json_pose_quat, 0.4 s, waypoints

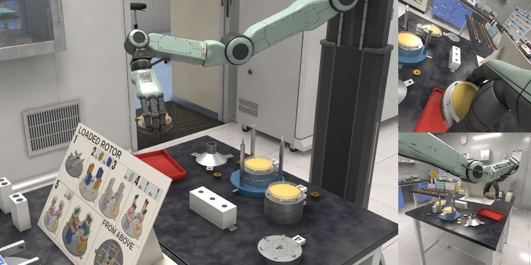R 711 -275 181, -5 3 -100, 55 84 0, 99, tips 20 -1 149, 27 117 150, 5 118 150, -16 112 145. Base. Camera 1739 798 749, -70 -61 -38, -66 76 0
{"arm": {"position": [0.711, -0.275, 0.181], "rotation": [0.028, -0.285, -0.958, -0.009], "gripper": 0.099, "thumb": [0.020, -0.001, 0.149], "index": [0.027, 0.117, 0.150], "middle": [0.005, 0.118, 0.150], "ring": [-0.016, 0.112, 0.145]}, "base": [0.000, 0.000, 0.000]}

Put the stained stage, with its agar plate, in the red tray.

{"arm": {"position": [0.711, -0.275, 0.082], "rotation": [0.027, -0.285, -0.958, -0.009], "gripper": 0.085, "thumb": [0.020, 0.024, 0.150], "index": [0.025, 0.103, 0.151], "middle": [0.007, 0.107, 0.150], "ring": [-0.016, 0.113, 0.145]}}
